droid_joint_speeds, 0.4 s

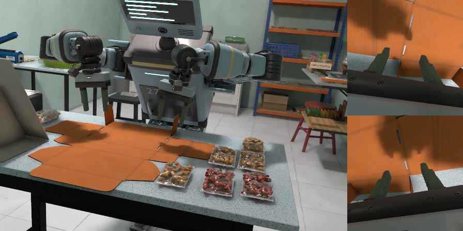R joints 141 33 -88 95 103 -90 62, 567 -126 84, 0 14 -99, 0 -99 -14, 64. L joints 145 36 -93 96 106 -87 60, 568 144 83, -1 -14 -99, 0 -99 14, 64. Torso joints 174. Base. Camera 1594 421 382, -93 -24 -26, -27 96 8

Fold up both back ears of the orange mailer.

[-0.17, -0.39, -0.07, -1.11, -0.20, -0.05, -0.74, 0.27, -0.21, -0.41, -0.06, -1.12, -0.17, -0.07, -0.72, 0.27, 0.000, 0.000, 0.000, 0.000]
